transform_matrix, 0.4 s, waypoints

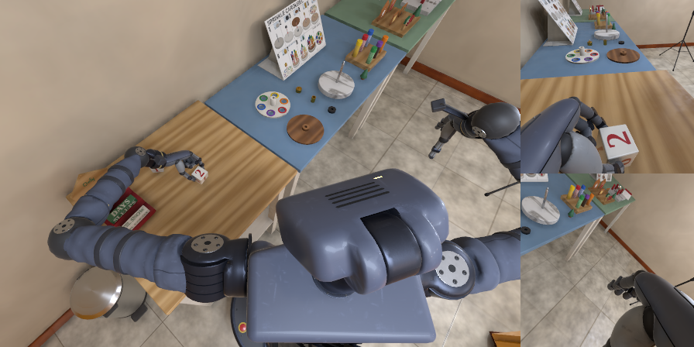R 433 -394 327, 0 0 -100, 86 -50 0, 96, tips 15 -12 123, 21 106 124, 4 106 125, -13 107 122, -28 104 102. L 454 360 74, -28 -51 -81, -87 50 -1, 25, tips 15 -19 124, 15 -74 125, 7 -43 66, -9 -40 58, -21 -39 53. Base. Camera -8 131 906, 49 -1 -87, 1 -100 2
right matrix: 0.504 0.864 -0.004 0.433 0.864 -0.504 0.001 -0.394 -0.001 -0.004 -1.000 0.327; gripper: 0.096; thumb: 0.015 -0.012 0.123; index: 0.021 0.106 0.124; middle: 0.004 0.106 0.125; ring: -0.013 0.107 0.122; little: -0.028 0.104 0.102
left matrix: -0.409 -0.867 -0.284 0.454 -0.702 0.498 -0.509 0.360 0.583 -0.009 -0.812 0.074; gripper: 0.025; thumb: 0.015 -0.019 0.124; index: 0.015 -0.074 0.125; middle: 0.007 -0.043 0.066; ring: -0.009 -0.040 0.058; little: -0.021 -0.039 0.053
base: 0.000 0.000 0.000

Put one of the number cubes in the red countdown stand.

right matrix: 0.504 0.864 -0.003 0.432 0.864 -0.504 0.001 -0.394 -0.001 -0.003 -1.000 0.328
left matrix: -0.509 -0.856 -0.089 0.410 -0.836 0.517 -0.186 0.448 0.205 -0.020 -0.979 0.115; gripper: 0.010; thumb: 0.016 -0.032 0.122; index: 0.016 -0.061 0.123; middle: 0.007 -0.044 0.063; ring: -0.010 -0.042 0.057; little: -0.021 -0.041 0.052
